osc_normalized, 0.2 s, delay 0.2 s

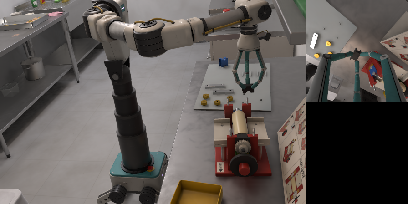R 613 -277 154, -1 -1 -100, 8 -100 1, 27, tips 0 -21 200, 16 10 199, -16 10 199. Base. Camera 590 -1459 727, -26 85 -46, 97 22 -13

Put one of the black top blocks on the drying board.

[0.042, 0.167, -0.198, 0.000, 0.000, 0.000, 0.87, 0.000, 0.000, 0.000, 0.000, 0.000, 0.000, 0.000, 0.000, 0.000, 0.000, 0.000, 0.000]
